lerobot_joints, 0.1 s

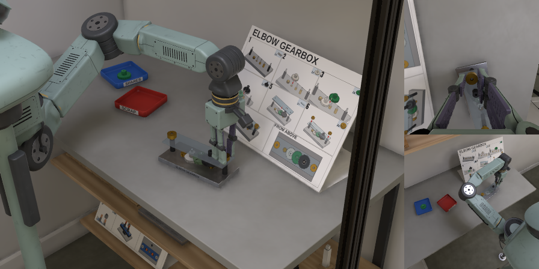R joints -14 109 84 104 70 91 12, 583 -315 82, 0 0 -100, -97 25 0, 24. Torso joints 618. Base. Camera -470 -1032 981, 67 50 -55, 59 -81 -2
{"j1.pos": -13.5, "j2.pos": 109.4, "j3.pos": 83.8, "j4.pos": 104.4, "j5.pos": 69.8, "j6.pos": 91.0, "j7.pos": 12.4, "grip.pos": 20, "t1.pos": 618.4, "forward.pos": 0.0, "left.pos": 0.0, "turn_left.pos": 0.0}

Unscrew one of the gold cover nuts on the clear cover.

{"j1.pos": -13.5, "j2.pos": 109.3, "j3.pos": 83.8, "j4.pos": 104.4, "j5.pos": 69.8, "j6.pos": 91.1, "j7.pos": -15.4, "grip.pos": 13, "t1.pos": 618.9, "forward.pos": -0.1, "left.pos": -0.1, "turn_left.pos": 0.0}
